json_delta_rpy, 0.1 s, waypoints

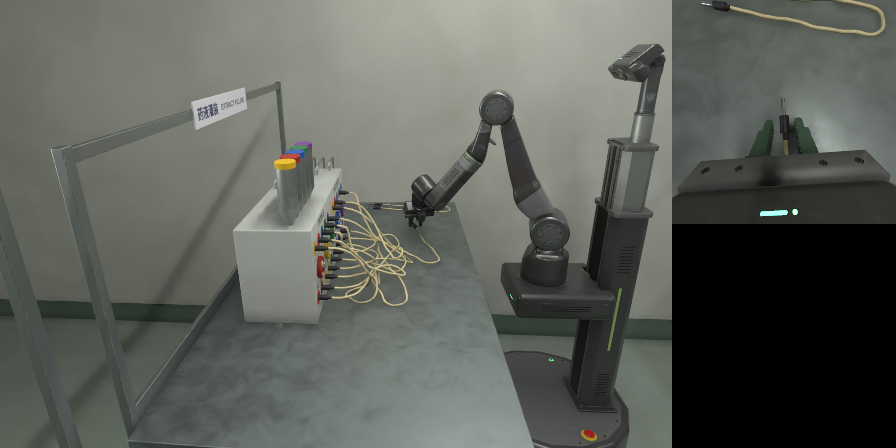R 480 -251 23, 11 -56 -82, -98 -20 1, 30. Base. Camera 566 1484 686, 12 -93 -36, -99 -11 -5

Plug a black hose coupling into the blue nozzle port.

{"arm": {"position": {"x": -0.1, "y": -0.4, "z": -7.8}, "rotation": {"roll": -0.2, "pitch": -0.3, "yaw": 0.1}}, "base": {"forward": -0.1, "left": 0.0, "turn_left": 0.0}}
